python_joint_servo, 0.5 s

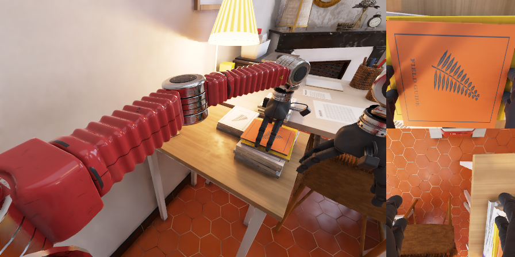R joints 91 21 -70 91 84 -107 -23, 542 -66 135, 0 0 -100, 0 100 0, 126, tips 18 -74 147, 18 74 147, -18 74 147, -18 -74 147. L joints 95 11 -81 45 -98 94 -145, 698 126 79, 0 0 -100, -100 -3 0, 126, tips 18 82 142, 18 -82 142, -18 -82 142, -18 83 142. Torso joints 326. Camera 129 52 475, 64 48 -59, 60 -80 0
right.servo_j([1.596, 0.370, -1.227, 1.580, 1.468, -1.874, -0.394])
right.gripper.move(0.126)
right.move_thumb(0.018, -0.074, 0.147)
right.move_index(0.018, 0.074, 0.147)
right.move_middle(-0.018, 0.074, 0.147)
right.move_ring(-0.018, -0.074, 0.147)
left.servo_j([1.666, 0.193, -1.411, 0.782, -1.704, 1.645, -2.528])
left.gripper.move(0.126)
left.move_thumb(0.018, 0.082, 0.142)
left.move_index(0.018, -0.082, 0.142)
left.move_middle(-0.018, -0.082, 0.142)
left.move_ring(-0.018, 0.083, 0.142)
torso.move(0.326)

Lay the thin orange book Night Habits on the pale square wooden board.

right.servo_j([1.597, 0.369, -1.227, 1.578, 1.468, -1.875, -0.395])
left.servo_j([1.663, 0.194, -1.413, 0.783, -1.707, 1.640, -2.527])
left.move_thumb(0.018, 0.075, 0.146)
left.move_index(0.018, -0.069, 0.148)
left.move_middle(-0.018, -0.069, 0.148)
left.move_ring(-0.018, 0.069, 0.148)
